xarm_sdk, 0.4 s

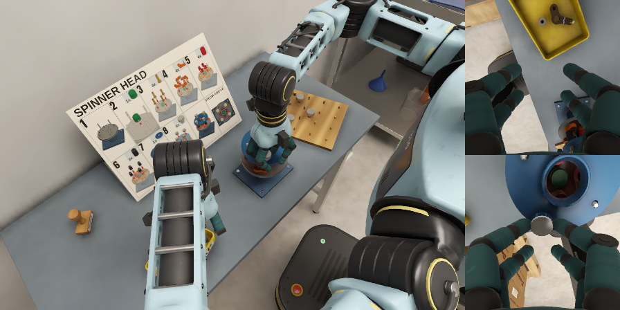R 351 56 161, -8 4 -100, -43 -90 0, 23, tips 19 -20 131, 19 20 131, -19 18 131, -19 -19 131. L 386 275 175, 0 0 -100, 91 -42 0, 46, tips 19 31 131, 19 -31 131, -19 -32 131, -19 31 131. Base. Camera 184 406 739, 36 -44 -82, -82 -57 -5
right.set_servo_cartesian([351.3, 56.3, 161.2, -179.9, 4.9, -25.4])
right.set_gripper_position(177)
right.move_thumb(18.8, -19.9, 130.9)
right.move_index(18.6, 19.6, 130.8)
right.move_middle(-18.6, 18.4, 131.4)
right.move_ring(-18.6, -19.2, 131.2)
left.set_servo_cartesian([385.9, 275.2, 174.7, 179.8, 0.1, 65.3])
left.set_gripper_position(350)
left.move_thumb(19.1, 30.8, 130.8)
left.move_index(18.6, -31.5, 131.1)
left.move_middle(-18.6, -31.6, 131.2)
left.move_ring(-18.6, 31.5, 131.3)
base.move(0.0, 0.0, 0.0)

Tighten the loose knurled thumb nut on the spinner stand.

right.set_servo_cartesian([357.2, 64.1, 161.1, -180.0, 4.5, -56.3])
right.set_gripper_position(29)
right.move_thumb(18.8, 6.3, 117.6)
right.move_index(18.6, -17.4, 107.6)
right.move_middle(-18.6, -19.3, 106.8)
right.move_ring(-18.6, 18.0, 107.2)
left.set_servo_cartesian([385.8, 275.3, 174.7, 179.8, 0.1, 65.3])
left.set_gripper_position(348)
left.move_thumb(19.1, 30.6, 130.4)
left.move_index(18.6, -31.6, 131.1)
left.move_middle(-18.6, -31.9, 130.7)
left.move_ring(-18.6, 32.0, 131.4)
